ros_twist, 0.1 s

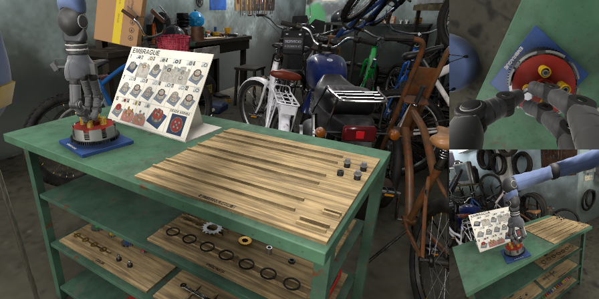R 708 144 109, 1 0 -100, 100 9 1, 0, tips 0 -11 176, 15 14 177, -15 8 176. Base. Camera -170 -511 403, 90 24 -37, 25 -97 0

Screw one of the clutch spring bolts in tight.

twist: {linear: {x: 0.000, y: 0.000, z: 0.000}, angular: {x: 0.00, y: 0.00, z: 0.00}}
gripper: {position: 0.000}
thumb: {thumb_x: 0.000, thumb_y: -0.029, thumb_z: 0.012}
index: {index_x: 0.000, index_y: 0.013, index_z: 0.001}
middle: {middle_x: 0.000, middle_y: 0.023, middle_z: 0.011}
cmd_vel: {linear: {x: 0.000, y: 0.000}, angular: {z: 0.00}}
